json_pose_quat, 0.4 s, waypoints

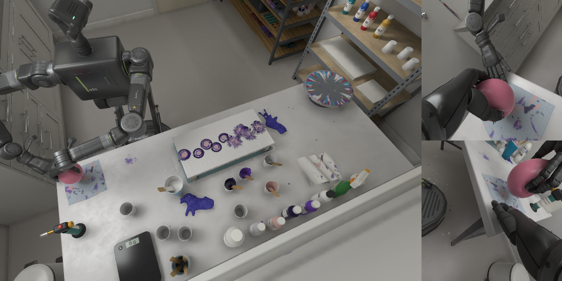R 338 -366 -14, 3 2 -100, 51 86 4, 29, tips 56 104 74, 26 143 97, 4 153 101, -17 145 98, -40 123 85. L 414 -228 104, 0 0 -100, 23 97 0, 73, tips 16 -1 124, 21 -88 126, 4 -90 125, -12 -86 122, -28 -85 109. Base. Camera 890 395 1097, -46 9 -89, 19 98 0
{"right": {"position": [0.338, -0.366, -0.014], "rotation": [0.012, 0.262, 0.965, 0.016], "gripper": 0.029, "thumb": [0.056, 0.104, 0.074], "index": [0.026, 0.143, 0.097], "middle": [0.004, 0.153, 0.101], "ring": [-0.017, 0.145, 0.098], "little": [-0.040, 0.123, 0.085]}, "left": {"position": [0.414, -0.228, 0.104], "rotation": [0.001, 0.118, 0.993, -0.002], "gripper": 0.073, "thumb": [0.016, -0.001, 0.124], "index": [0.021, -0.088, 0.126], "middle": [0.004, -0.090, 0.125], "ring": [-0.012, -0.086, 0.122], "little": [-0.028, -0.085, 0.109]}, "base": [0.000, 0.000, 0.000]}

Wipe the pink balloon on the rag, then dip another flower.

{"right": {"position": [0.334, -0.369, -0.019], "rotation": [0.003, 0.263, 0.965, 0.000], "gripper": 0.014, "middle": [0.004, 0.141, 0.114]}, "left": {"position": [0.414, -0.227, 0.104], "rotation": [0.001, 0.117, 0.993, -0.001], "gripper": 0.058, "thumb": [0.016, -0.007, 0.125], "index": [0.021, -0.085, 0.126], "middle": [0.004, -0.088, 0.125], "ring": [-0.013, -0.084, 0.122]}}
